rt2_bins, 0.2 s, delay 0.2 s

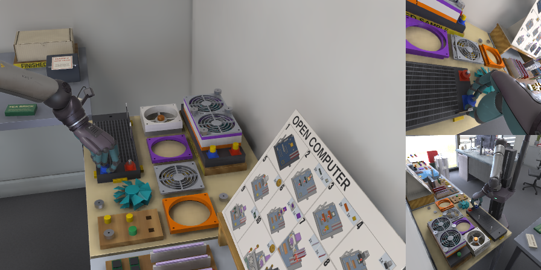R 461 83 47, 1 0 -100, 69 -73 1, 18, tips 15 30 124, 24 62 126, 6 62 125, -10 43 56, -22 41 50. Base. Camera 245 -1001 848, 36 76 -54, 91 -41 2

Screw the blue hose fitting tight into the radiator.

0 128 128 128 129 129 146 204 127 121 129 129 133 129 128 133 129 128 128 128 128 128 128 128 128 128
